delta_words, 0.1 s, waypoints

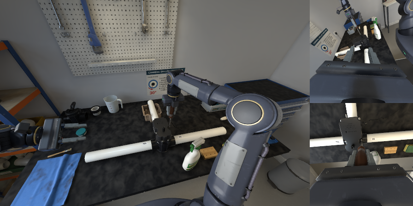R 98 434 476, 0 100 1, 98 0 22, 27. L -301 370 286, 89 30 35, 17 48 -86, 42. Base. Camera 744, 0 61 80, 100 0 0

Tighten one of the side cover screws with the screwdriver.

R down 4 near 1 cw 1 close 27 L near 1 tipnear 1 B500500500
